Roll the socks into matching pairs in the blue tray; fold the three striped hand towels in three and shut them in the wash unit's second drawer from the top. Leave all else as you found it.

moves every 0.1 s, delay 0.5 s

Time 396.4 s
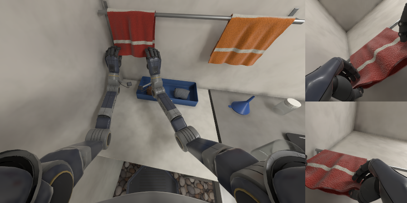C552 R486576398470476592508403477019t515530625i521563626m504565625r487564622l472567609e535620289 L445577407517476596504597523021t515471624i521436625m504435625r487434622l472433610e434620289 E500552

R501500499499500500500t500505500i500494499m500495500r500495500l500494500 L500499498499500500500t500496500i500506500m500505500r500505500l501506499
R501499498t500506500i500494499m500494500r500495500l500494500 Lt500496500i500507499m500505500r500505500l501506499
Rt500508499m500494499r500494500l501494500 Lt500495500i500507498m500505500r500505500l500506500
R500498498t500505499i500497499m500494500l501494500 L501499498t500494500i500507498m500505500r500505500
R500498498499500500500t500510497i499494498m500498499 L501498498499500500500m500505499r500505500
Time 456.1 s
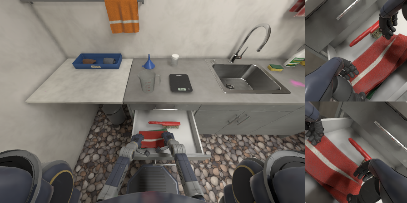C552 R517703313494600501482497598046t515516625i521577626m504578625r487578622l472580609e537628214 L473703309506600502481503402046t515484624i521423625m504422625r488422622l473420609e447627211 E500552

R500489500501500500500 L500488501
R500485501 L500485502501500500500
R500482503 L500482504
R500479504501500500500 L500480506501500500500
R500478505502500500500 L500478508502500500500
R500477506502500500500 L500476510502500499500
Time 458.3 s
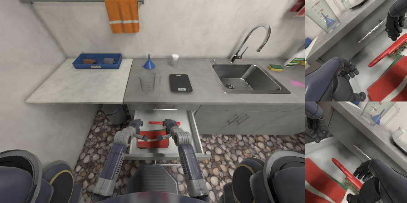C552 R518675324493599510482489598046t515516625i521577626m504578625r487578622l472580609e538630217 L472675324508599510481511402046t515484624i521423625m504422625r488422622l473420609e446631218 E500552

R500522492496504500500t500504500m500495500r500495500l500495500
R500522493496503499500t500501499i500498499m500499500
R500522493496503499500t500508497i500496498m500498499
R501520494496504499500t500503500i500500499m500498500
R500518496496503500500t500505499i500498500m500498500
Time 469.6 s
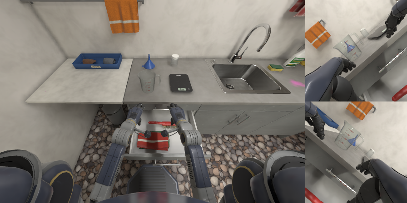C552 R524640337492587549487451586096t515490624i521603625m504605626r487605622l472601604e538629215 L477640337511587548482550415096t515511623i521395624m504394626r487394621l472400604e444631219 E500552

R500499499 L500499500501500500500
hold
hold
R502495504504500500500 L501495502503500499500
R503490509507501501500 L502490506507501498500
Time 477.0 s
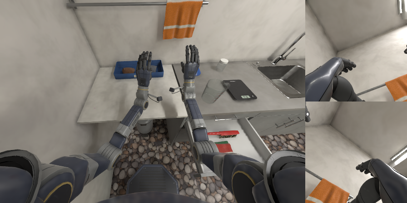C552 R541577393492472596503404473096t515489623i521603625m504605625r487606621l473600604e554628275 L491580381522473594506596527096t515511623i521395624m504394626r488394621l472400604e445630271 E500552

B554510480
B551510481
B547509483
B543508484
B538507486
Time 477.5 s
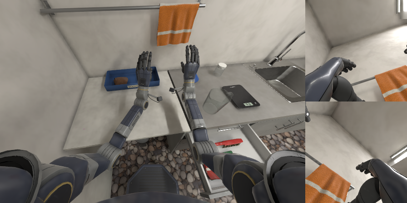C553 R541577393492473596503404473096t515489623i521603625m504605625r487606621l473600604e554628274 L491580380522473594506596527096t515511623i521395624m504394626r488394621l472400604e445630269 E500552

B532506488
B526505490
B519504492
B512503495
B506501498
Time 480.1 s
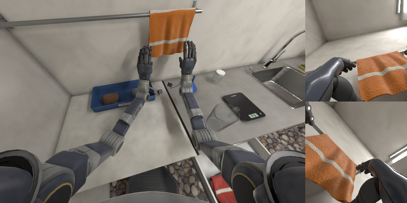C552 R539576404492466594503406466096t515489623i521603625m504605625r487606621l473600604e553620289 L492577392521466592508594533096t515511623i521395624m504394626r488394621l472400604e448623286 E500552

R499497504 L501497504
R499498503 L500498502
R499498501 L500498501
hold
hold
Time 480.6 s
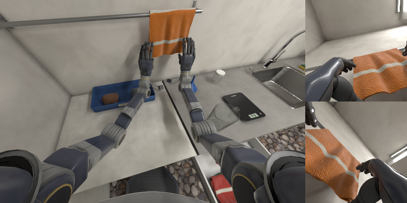C552 R539574410492466594503406466096t515489623i521603625m504605625r487606621l473600604e552615296 L494575399521466592508594533096t515511623i521395624m504394626r488394621l472400604e450618292 E500552

hold
hold
R499499499
L499499498
hold
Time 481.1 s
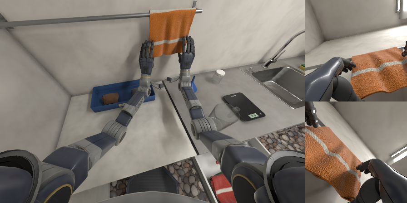C552 R539573412492466594503406466096t515489623i521603625m504605625r487606621l473600604e552613298 L494574401521466592508594533096t515511623i521395624m504394626r488394621l472400604e451616294 E500552

L499499498
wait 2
R500499499t500512501i500493500m500492500r500491500l500492504 Lt500493501i500512501m500508500r500509500l500508504
R500498500t500516501i500490500m500488500r500487500l500489505 L500498500t500489501i500516501m500511500r500513500l500512505
Ri500489500m500489500r500488500l500488504 Lt500487501i500513501m500511500r500512500l500512504
R499498499t500511500i500490500m500488500r500487500l500488501 L500498499t500488500i500512500m500511500r500512500l500512501
R500499497t500513500i500489500m500488500r500487500l500489500 L500499497t500489500i500512500m500512500r500512500l500508499
R500499496499500500500t500514500i500489500m500488500r500488500l500490500 L501499496499500500500t500489500i500510500m500512500r500512500l500506498
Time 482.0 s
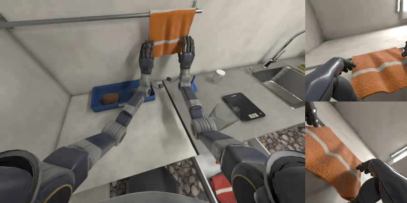C552 R539573412492466594503406466096t515489623i521603625m504605625r487606621l473600604e552613298 L494574401521466592507594533096t515511623i521395624m504394626r488394621l472400604e451616294 E500552

R500500496t500511500i500489500m500488500r500488500l500496500 L501500496t500489500i500512500m500512500r500512500l500508499
R500499495499500500500t500509500i500488500m500488500r500488500l500496500 L501500496499500500500t500490500i500505500m500512500r500512500l500505500
R501500496t500502499i500497499m500499499r500495500l500499500 L501500496499500500500t500490500i500506500m500511500r500505500l500505500
R501500496499500500500t501516496i500491498m500496498r500496500l500496500 L501500496498500501500t500496500i500504500m500506500r500505500
R501500496498500500500t500501500i500499500m500498500r500497500l500496500 L500501496498500501500t500496500m500504500
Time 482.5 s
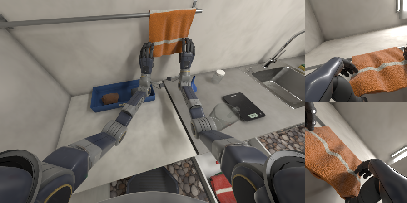C553 R539572413492466594503406466061t515510625i521586626m504587626r487586621l473581609e552612298 L494574401521466592508594533064t515494625i521418626m504412626r488414621l473420610e451616294 E500552

R500500496t501508499i500493500m500495500r500496500l500495500 L500500496499500500500t500495499i500504499m500502499r500506500l500505500
R500500496498500499500t499495502i500500501m500499501r500499500l500499500 L501500496498500500500t501484496i500509498m500506498r500507500l500506500
R501501496t500502500i500498500m500499500r500497500l500497500 L501500496t502478494i499512497m500507498r500506500l500506500
R501500496498500500500t501512497i500494498m500496499r500497500l500497500 L501501496498500501500t501487496i500507498m500505499r500504500
R500500496t501518495i500491498m500494499r500496500 L501500496t500498500i500502500r500504500l500504500
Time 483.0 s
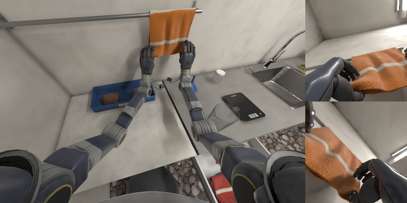C552 R539573411492468594503405468034t515524623i521572625m504575625r487572621l473574609e552615296 L495574400521469593507595530035t515479625i521429626m504429626r488428622l473428609e451618292 E500552

R500500496499500500500t501510498i500495499m500496500l500498500 L500501496499500500500t499506503i500499501m500501501r500504500l500504500
R500500496498500500500t500500501r500497500l500497500 L500501497498500500500t499507503i500498501m500500501
R500500497t499494502i500501501r500497500l500496500 L500500497t499506502i500499501m500501501r500503500l500502500
Rt499494502i500501501r500497500 L500500497l500502500
R500501498t499495502i500501501l500498500 Lt500503501r500502500
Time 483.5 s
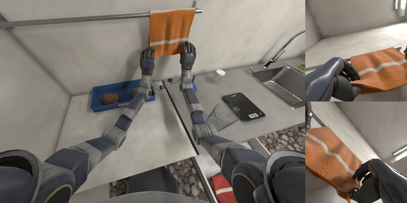C552 R540574410491472596502404472023t516531623i521566625m504571625r487567621l473569609e553617293 L496575398522472594506596527006t517459620i521441623m504437624r488437622l473435609e450620290 E500552

R500501498499500500500t500496501i500501500 L501501499499500500500l500502500
Ri500501500r500499500l500499500 Lr500501500
R500499498m500499500l500499500 L500500497t500501500
R500499497t500499501r500499500
R500498497t500499501 L500498498
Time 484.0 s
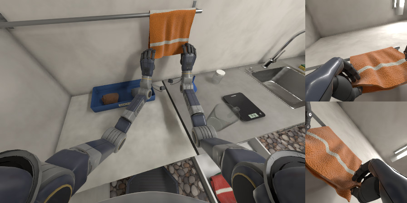C552 R540575409491474596502403474013t516536622i521562624m504567625r487562621l472564609e553619291 L496576397522474594506597525014t515467623i521439625m504438625r488442622l472439609e450621288 E500552

L500498498i500499500
Rt500499500
L499500499499500500500t500501500
Ri500501501 L499499499
hold
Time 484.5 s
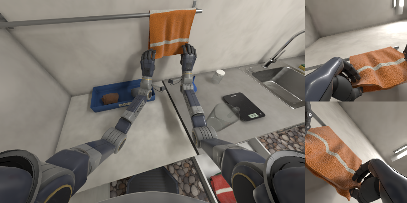C552 R540575409491475597503403475017t515532624i521563625m504566625r487561621l472562609e554619291 L497576397522475594506597524016t515470624i521439625m504438625r488443622l472441609e450621288 E500552

hold
hold
Rl500499500
R500498498
hold
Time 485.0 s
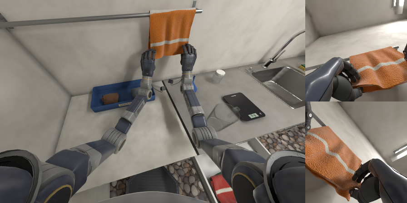C552 R540575409491475597502403475018t515531624i521564625m504566625r487560621l472562609e554619291 L497576397522476595506597523018t515471624i521438625m504438625r488443622l472441609e450622287 E500552

hold
R499500498
hold
R499500499499500499500t500507499i500496499m500499500 L499500499t500493499i500503500m500502500
R500502499t501517495i500491497m500496499 L500502499t501483496i500509498m500505499
R500503499t503526490i499486495m500493498r500499500 L500503499t503474490i499514495m500507497
R499502500t503524489i499487495m500492498r500498500l500499500 L500503499499500501500t503476490i499514495m500508497r500502500l500502500
R499501499499500500500
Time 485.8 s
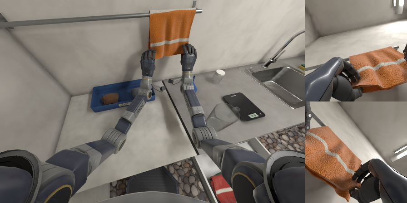C552 R541575409491475597502403475019t515531624i521564626m504566625r487560621l472561609e554620290 L497576397522476595506597523018t515471624i521438625m504438625r488443622l472441609e450622287 E500552

Ri500487496m500496499r500498500l500498500 Lt503480491r500502500l500502500
Rt503520490i500486495r500498500 Lt503479490i500514495m501505498r500503500l500502500
R500498499499500500500i500485495m500496499r500498500l500498500 L500499498499500500500m501506498l500502500
Rr500498500 Lt503479490i499515494l500502500
Rt503520491l500498500 Lt502478490i499515494m500506498r500502500l500502500
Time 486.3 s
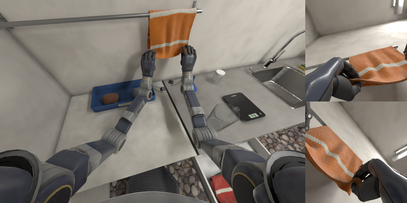C552 R540576409491476597502403476001t515543621i520559624m504559623r487559621l472561609e554620290 L497577397522477595505597523000t516459621i520444624m504443623r488443622l472442609e450622287 E500552

R499499498t503520490i498485494r500499500 L499498499i499516494m500506498
Rt503521490i498484494m501496498r500499500 Lt503477489m500507498
R499498498499500500500m501495498r500499500l500499500 L499498498499500500500i499517494r500501500l500501500
Lt503476488m500507497r500502500l500502500
R500498498i499483494r500499500 L500499498i498517493
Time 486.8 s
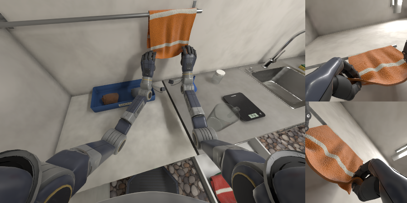C552 R541576409491478597502402478000t515544621i522559625m504557623r487556621l472558609e554620290 L497578397522478595505598521000t516459622i520444624m505445624r488447622l472445609e450622287 E500552

Lt502475488i497517493m501507497r500502500l501502500
Rt504521489l501499500
Rt504522489i499483493m500494498r500499500
Lt503475488i499518492m500507497
R499498497499500500500 L498498497499500500500
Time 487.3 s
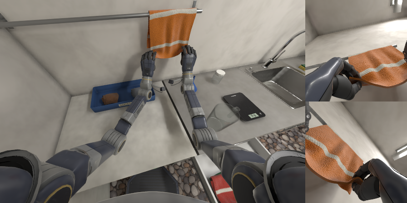C552 R540576409491479597502402479000t515545621i521559625m504557623r487555621l472557609e554621289 L497577397522479595505598520000t517459622i523445625m504447624r488449622l472447609e450622286 E500552

R497495492497499499500i499482493 L496495494497502501500l500501500
R495492487495498499500 L493491489495504502500t502475488m501508497r500501500
R492488481493497499500 L491486484493505503500
R491484477491497499500 L488483481492506503500t502475488
R489482474489496498500 L486481479490508503500t502474487i495518492m501507496r500501500l500501500
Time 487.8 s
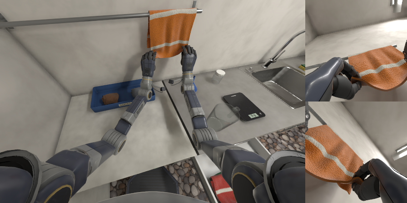C552 R541576409491479597502402479000t514544622i521559625m504557624r487554621l473556609e554621289 L497577397522479595505598520000t517458623i523445626m504447625r488451622l473449609e450623286 E500552

R488481474489496498500t504523489 L486480479489508504500
R488480474489496498500l500499500 L485479479489508504500
R488479475488496498500 L485478480489508504500i491516493
R488479476488496498500m501494498r500499500 L484478482489508504500
R487478476488497498500t504523488 L485478482489506504500i493517493
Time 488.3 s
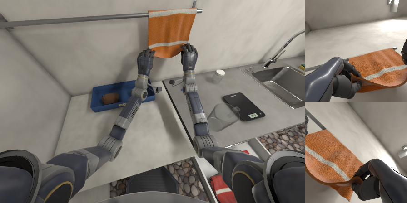C552 R538572402487490599501400490000t514544622i521559625m504557624r487553621l473556609e555626281 L494572391529490595502600510000t518458623i525445626m504449625r488452622l473450609e445627280 E500552

R486478476488499498500 L486478482488501505500t504476488i498519492
R485477476487501498500i499481493 L487476482488496505500
R486476477487502498500 L486475482488494505500
R485475478487503498500t504524488m500494497 L485475483488494505500
R484475479487503497500r500499500l500499500 L485474484487494505500i497520492
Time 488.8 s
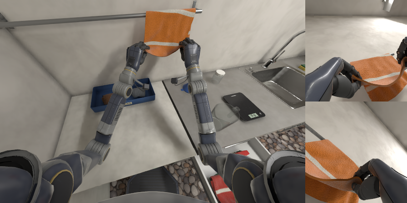C552 R530561387479515597497401515000t514544622i521559626m504557624r487553621l473555609e561627277 L485561380544515589493599487000t515456622i521445626m504449624r488453622l473451609e427626279 E500552

R484474479487503497500m500493497 L484474484487494505500
R485473479487502498500 L484473484488494505500
R484473479487502498500 L484473485488494505500t503475487i497520491m501508496
R485475481488502498500t505525487i500481492 L486475487489494504500
R488478483489502498500 L488479488490495504500
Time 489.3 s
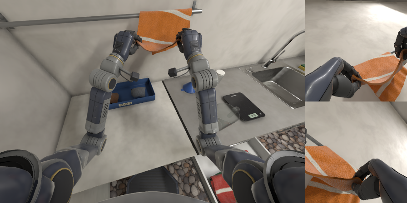C552 R523550376482536592494407536000t514544622i520558626m504556624r487552621l473555609e558622286 L478550372537536586487593466000t515456622i522445626m504449624r488453622l473451609e428621287 E500552

R491483487492502498500 L490483491492497503500m500508496
R493488491494501499500 L493488494495498502500
R497494495 L497494496497498501500
L500498498499499501500
hold
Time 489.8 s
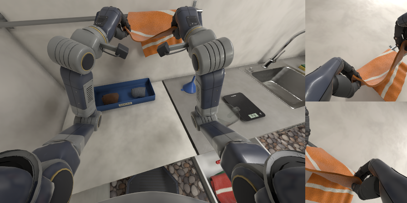C552 R515536365488557581492418556000t514543623i521558626m504556624r487552621l473554609e551601307 L469536364523557579485582445000t516456623i522445626m505449625r488453622l473451609e424601305 E500552

hold
hold
hold
hold
R501500499 L501500498
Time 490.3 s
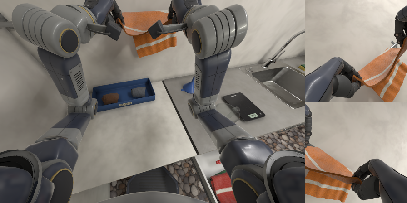C552 R512531361490564576492423564000t515544622i523557626m504556624r487552621l473554609e546590313 L466531361518564574485577438000t515456623i522445626m504449625r488453622l473451609e423590311 E500552

hold
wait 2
B499500501
B492499505
B480497512
B467495521
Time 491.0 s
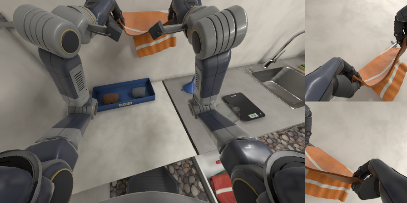C552 R512532361490564576492423564000t515544622i523557626m504556624r487552621l473554609e546591313 L466532361518564574484577438000t515456623i522445626m504449625r488453622l473451609e423590311 E500552

B456494528
B447493533
B441491537
B439490539
B440491538
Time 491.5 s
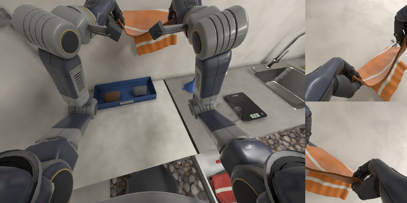C553 R512532360490565576492424564000t515544622i523557626m504556624r487552621l473554609e547590312 L466532360518565574484576437000t515456623i522445626m504449625r488453622l473451609e424590310 E500552

B444492536
B450492532
L501500501 B459494526
B471496518
B484498510
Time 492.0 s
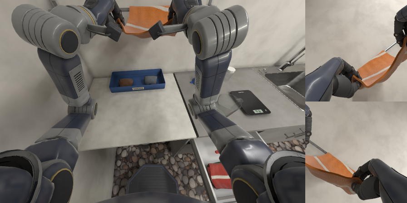C552 R512531361490564576492423564000t515544622i523557626m504556624r487552621l473554609e548590317 L466531361518564575485577438000t515456623i522445626m504449625r488453622l473451609e425590316 E500552

hold
hold
hold
hold
hold
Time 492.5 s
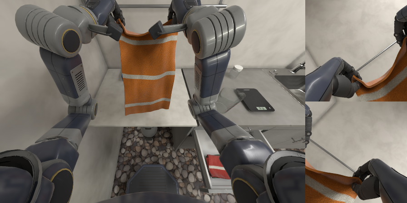C552 R512531362490564576492423563000t515544622i523557626m504556624r487552621l473554609e547591316 L466531362518564575484577438000t515456623i522445626m503449625r488453622l473451609e424591314 E500552

hold
hold
hold
hold
hold
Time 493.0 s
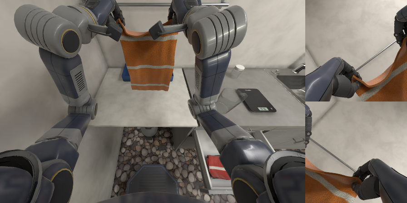C553 R512532361490564576492424564000t515544622i523557626m504556624r487552621l473554609e546591312 L466532361518564574484576437000t515456623i522445626m503449625r488453622l473451609e423590310 E500552

hold
hold
hold
hold
hold
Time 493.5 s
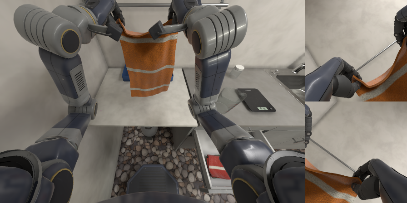C552 R512532361490564576492423564000t515544622i523557626m504556624r487552621l473554609e546591313 L466532361518564574484577438000t515456623i522445626m503449625r488453622l473451609e423590310 E500552

hold
hold
hold
hold
hold
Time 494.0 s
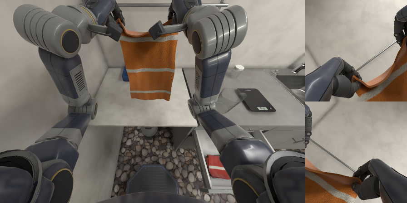C552 R512531361490564576492423564000t515544622i523557626m504556624r487552621l473554609e546591313 L466531361518564574484577438000t515456623i522445626m503449625r488453622l473451609e423590311 E500552

hold
hold
hold
hold
hold
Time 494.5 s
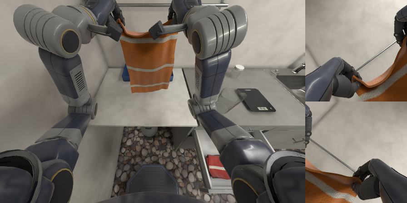C552 R512531361490564576492423564000t515544622i523557626m504556624r487552621l473554609e546591313 L466531361518564574484577438000t515456623i522445626m503449625r488453622l473451609e423590311 E500552

hold
hold
hold
hold
hold
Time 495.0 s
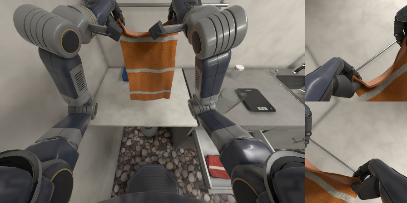C552 R512532361490564576492423564000t515544622i523557626m504556624r487552621l473554609e546591313 L466532361518564574484577438000t515456623i522445626m503449625r488453622l473451609e423590311 E500552

hold
hold
hold
hold
hold
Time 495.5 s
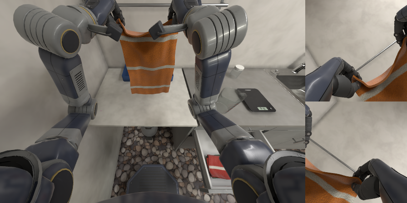C552 R512532361490564576492423564000t515544622i523557626m504556624r487552621l473554609e546591313 L466532361518564574484577438000t515456623i522445626m503449625r488453622l473451609e423590311 E500552

hold
hold
hold
hold
hold
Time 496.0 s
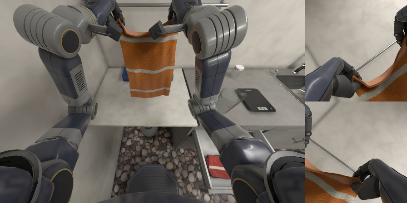C552 R512532361490564576492423564000t515544622i523557626m504556624r487552621l473554609e546591313 L466531361518564574484577438000t515456623i522445626m503449625r488453622l473451609e423590311 E500552

hold
hold
hold
hold
hold
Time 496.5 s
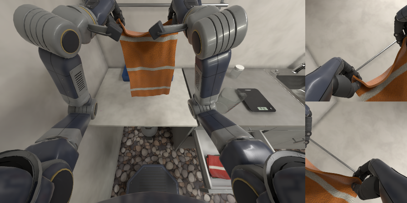C552 R512532361490564576492423564000t515544622i523557626m504556624r487552621l473554609e546591313 L466531361518564574484577438000t515456623i522445626m503449625r488453622l473451609e423590311 E500552

hold
hold
hold
hold
hold
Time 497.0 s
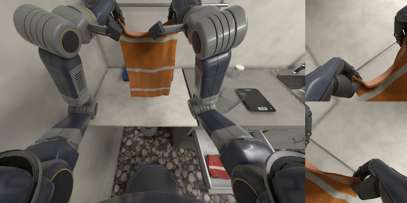C552 R512532361490564576492423564000t515544622i523557626m504556624r487552621l473554609e546591313 L466532361518564574484577438000t515456623i522445626m503449625r488453622l473451609e423590311 E500552

hold
hold
hold
hold
hold
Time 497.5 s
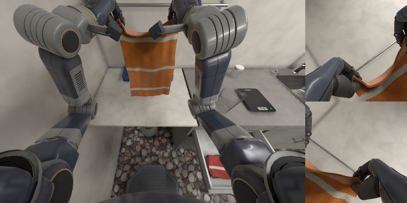C552 R512532361490564576492423564000t515544622i523557626m504556624r487552621l473554609e546591313 L466531361518564574484577438000t515456623i522445626m503449625r488453622l473451609e423590311 E500552

hold
hold
hold
hold
hold
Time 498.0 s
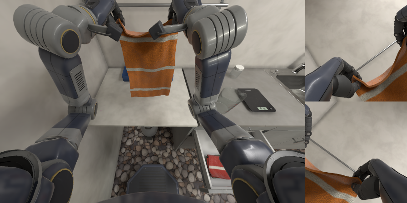C552 R512532361490564576492423564000t515544622i523557626m504556624r487552621l473554609e546591313 L466532361518564574484577438000t515456623i522445626m503449625r488453622l473451609e423590311 E500552

hold
hold
hold
hold
hold
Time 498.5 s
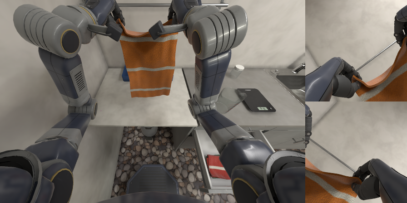C552 R512532361490564576492423564000t515544622i523557626m504556624r487552621l473554609e546591313 L466532361518564574484577438000t515456623i522445626m503449625r488453622l473451609e423590311 E500552

hold
hold
R501499506 L501499506
R501499514499499500500 L501499514499500500500
R502500522498499500500 L502500522498500501500
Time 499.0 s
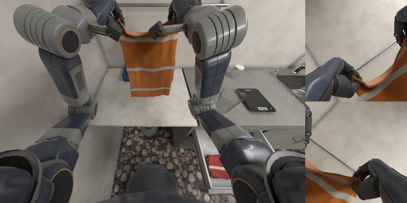C552 R512532361490564576492423564000t515544622i523557626m504556624r487552621l473554609e546591313 L466532361518564574484577438000t515456623i522445626m503449625r488453622l473451609e423590311 E500552

R503500527498499499500 L502500527497500501500
R503500530497498499500 L503500530497500500500
R503501531497498500500 L503500531498500500500
R503501529498499500500 L503502530498500501500
R503502528498499500500 L502502528497500501500
R503502526497498499500 L502502525497500501500
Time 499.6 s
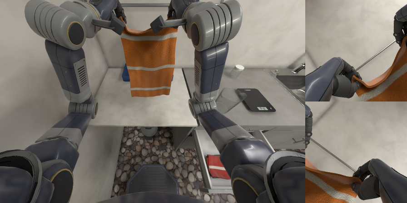C552 R512532369490566574491425565000t515544622i523557626m504556624r487552621l473554609e547590314 L466532369518566573484575436000t515456623i522445626m503449625r488453622l473451609e424590311 E500552

R503503524497498499500 L502503524498500500500
R503503522498499500500 L503504522498500500500
R502504520498499500500 L503504520497500501500
R502504518497498499500 L502504518497500501500
R503505517497498499500 L502504517498500501500
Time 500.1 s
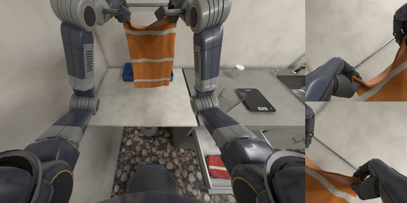C552 R514533387488571569487430570000t515544622i523557626m504556624r487552621l473554609e548586315 L468533387517572568482570431000t515456623i522445626m503449625r488453622l473451609e427585314 E500552

R503505515498499500500 L502505515498499501500
R502505512498499500500 L502506512497499501500
R502505510497498500500 L502506510497500500500
R503506508497498499500 L502506508497500500500
R502507506497499499500 L502506506497500501500
